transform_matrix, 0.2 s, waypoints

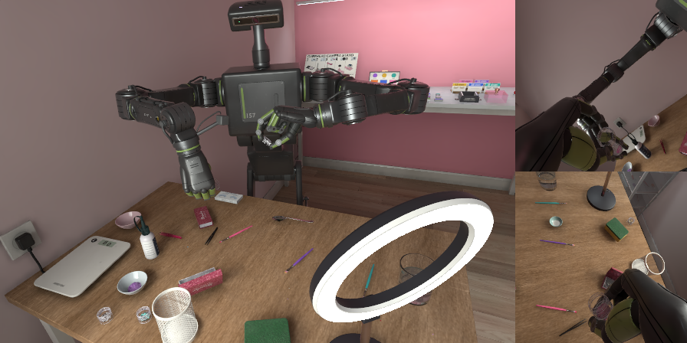R 509 -117 208, -47 -5 -88, 81 37 -46, 2, tips 16 29 123, 18 46 123, 6 46 61, -10 44 56, -22 42 50. L 448 42 334, 8 -68 -73, 16 73 -66, 21, tips 15 -29 124, 23 -68 125, 6 -63 124, -10 -43 56, -22 -42 51. Base. Camera 1202 111 621, -89 -12 -45, -10 99 -8
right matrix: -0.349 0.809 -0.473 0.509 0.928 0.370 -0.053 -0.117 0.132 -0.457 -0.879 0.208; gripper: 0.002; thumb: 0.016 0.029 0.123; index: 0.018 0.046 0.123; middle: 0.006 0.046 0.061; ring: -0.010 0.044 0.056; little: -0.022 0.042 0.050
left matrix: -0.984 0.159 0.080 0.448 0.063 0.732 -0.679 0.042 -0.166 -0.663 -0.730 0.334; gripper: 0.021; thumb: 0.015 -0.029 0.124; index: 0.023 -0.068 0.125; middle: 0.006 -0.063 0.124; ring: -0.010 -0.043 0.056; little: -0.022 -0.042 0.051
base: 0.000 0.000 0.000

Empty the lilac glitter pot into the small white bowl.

right matrix: -0.368 0.706 -0.604 0.467 0.847 0.523 0.095 -0.042 0.383 -0.477 -0.791 0.246; gripper: 0.000; thumb: 0.017 0.055 0.114; index: 0.021 0.028 0.113; middle: 0.007 0.045 0.062; ring: -0.010 0.043 0.056
left matrix: -0.984 0.161 0.079 0.449 0.066 0.732 -0.679 0.041 -0.167 -0.662 -0.730 0.333; gripper: 0.006; thumb: 0.018 -0.054 0.116; index: 0.021 -0.051 0.120; middle: 0.006 -0.056 0.122; ring: -0.010 -0.043 0.055; little: -0.021 -0.041 0.051
